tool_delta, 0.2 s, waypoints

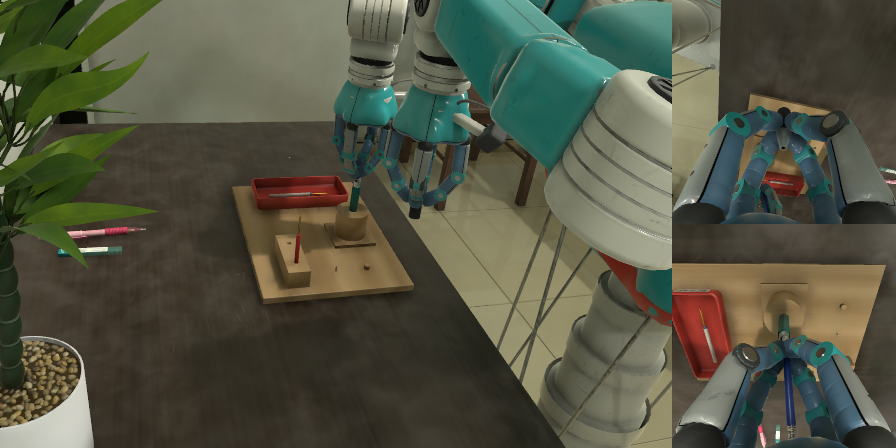R 71 387 795, 0 100 1, -49 1 -87, 1, tips 0 -4 123, 6 0 123, 0 10 124, -7 0 122. L 126 324 612, 0 100 0, -27 0 -96, 7, tips 0 10 122, 11 0 122, 0 -10 123, -10 0 122. Base. Camera 516, 5 52 85, 99 -10 0

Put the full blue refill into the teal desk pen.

R500499506500500500499t500513492i483500490m500478487r515501491 L499499500500500499493t499487493i483502490m498518489r519503489 B499500500
